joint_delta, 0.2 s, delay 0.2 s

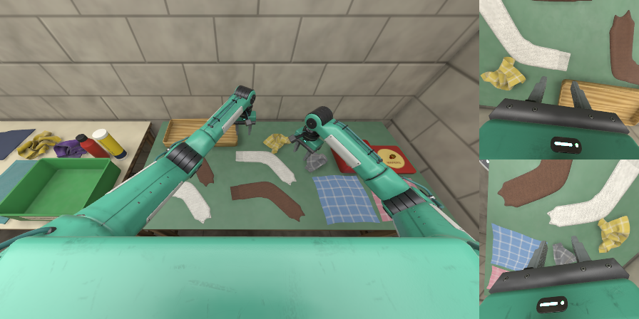R joints 39 39 -41 99 53 -104 93, 583 -284 221, 1 0 -100, 82 57 1, 50. L joints 58 -8 -40 45 29 -98 34, 728 -19 215, -1 1 -100, 0 100 1, 50. Torso joints 831. Base. Head 0 54. Camera 129 -2 811, 58 0 -81, 0 -100 0

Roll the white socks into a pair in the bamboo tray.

R500500499500500502500500 L500498502497497501499500 T455 B500500500
